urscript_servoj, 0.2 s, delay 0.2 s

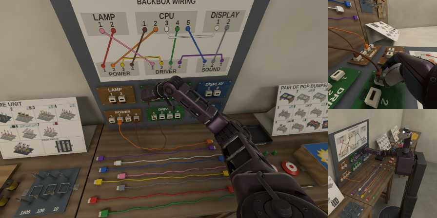R joints 49 38 -35 94 58 -60 -57, 623 -160 1117, 66 -16 -74, 26 97 2, 6, tips 12 27 104, 14 52 105, 6 38 52, -8 36 47, -18 36 42. Torso joints 800. Base. Head -23 43. Camera 123 -34 1526, 68 -28 -68, -39 -92 0
servoj([0.8529, 0.6622, -0.6151, 1.6356, 1.0138, -1.0476, -0.9922])
rq_move(236)
set_thumb([0.012, 0.027, 0.104])
set_index([0.014, 0.052, 0.105])
set_middle([0.006, 0.038, 0.052])
set_ring([-0.008, 0.036, 0.047])
set_little([-0.018, 0.036, 0.042])
set_torso([0.800])
set_base([0.000, 0.000, 0.0000])
set_head([-0.3978, 0.7516])

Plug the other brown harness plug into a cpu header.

servoj([0.8447, 0.6686, -0.6125, 1.6583, 1.0043, -1.0487, -0.9780])
rq_move(234)
set_thumb([0.012, 0.024, 0.104])
set_index([0.014, 0.054, 0.105])
